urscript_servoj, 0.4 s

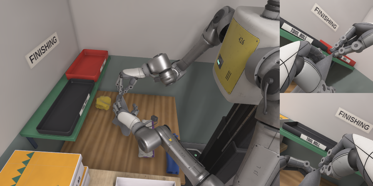R joints 23 15 -52 125 -19 -87 62, 551 -1 372, 37 19 -91, 92 0 38, 0, tips 17 45 135, 26 54 136, 6 51 135, -11 51 131. L joints 6 32 -45 113 26 -2 69, 520 14 313, 7 -97 -22, -96 0 -29, 55, tips 13 -15 134, 24 -87 135, 6 -86 135, -11 -87 131. Torso joints 937. Base. Camera 437 574 885, 3 -75 -66, -100 -8 4
servoj([0.4101, 0.2543, -0.9154, 2.1800, -0.3345, -1.5191, 1.0759]) # right
rq_move(255) # right
set_thumb([0.017, 0.045, 0.135]) # right
set_index([0.026, 0.054, 0.136]) # right
set_middle([0.006, 0.051, 0.135]) # right
set_ring([-0.011, 0.051, 0.131]) # right
servoj([0.1025, 0.5584, -0.7797, 1.9688, 0.4539, -0.0423, 1.2025]) # left
rq_move(120) # left
set_thumb([0.013, -0.015, 0.134]) # left
set_index([0.024, -0.087, 0.135]) # left
set_middle([0.006, -0.086, 0.135]) # left
set_ring([-0.011, -0.087, 0.131]) # left
set_torso([0.937])
set_base([0.000, 0.000, 0.0000])

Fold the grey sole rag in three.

set_thumb([0.019, 0.065, 0.127]) # right
set_index([0.022, 0.042, 0.130]) # right
set_middle([0.006, 0.047, 0.132]) # right
servoj([0.0814, 0.5698, -0.7888, 1.9680, 0.4523, -0.0264, 1.1940]) # left
rq_move(127) # left
set_thumb([0.013, -0.018, 0.134]) # left
set_index([0.024, -0.085, 0.135]) # left
set_middle([0.006, -0.084, 0.135]) # left
set_ring([-0.011, -0.085, 0.131]) # left
